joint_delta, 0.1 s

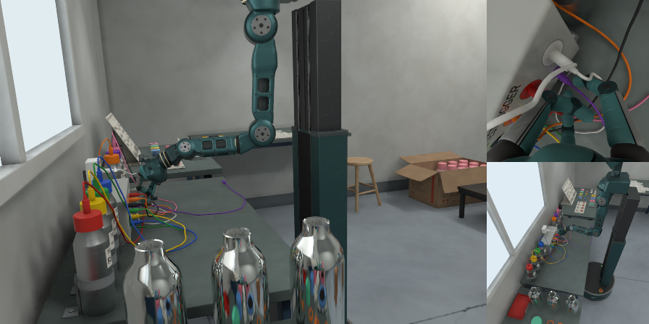R joints 14 -4 92 23 -22 143, 509 -100 59, 45 -17 -88, -89 -8 -44, 28, tips 0 30 106, 16 9 153, -16 9 152. Torso joints 763. Base. Camera 497 1277 447, -25 -95 -20, -96 26 -5

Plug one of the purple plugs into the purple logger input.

R503460608470429449501t500500500i501500500m500500500 B500500500
